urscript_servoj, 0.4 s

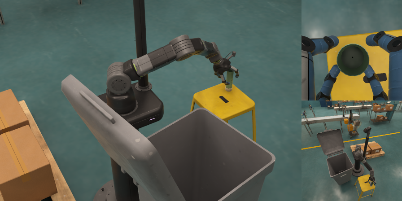R joints -64 62 46 84 93 -36 22, -11 693 747, 6 54 -84, 64 -67 -38, 67, tips 0 -40 147, 42 0 147, 0 42 147, -42 0 147. Camera 1562 -626 2183, -70 36 -62, 48 88 -4
servoj([-1.1170, 1.0889, 0.8110, 1.4637, 1.6158, -0.6306, 0.3848])
rq_move(142)
set_thumb([0.000, -0.040, 0.147])
set_index([0.042, 0.000, 0.147])
set_middle([0.000, 0.042, 0.147])
set_ring([-0.042, 0.000, 0.147])

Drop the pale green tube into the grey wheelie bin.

servoj([-1.1184, 1.0929, 0.8063, 1.4631, 1.6085, -0.6262, 0.3906])
rq_move(172)
set_thumb([0.000, -0.031, 0.147])
set_index([0.033, 0.000, 0.147])
set_middle([0.000, 0.033, 0.147])
set_ring([-0.035, 0.000, 0.147])
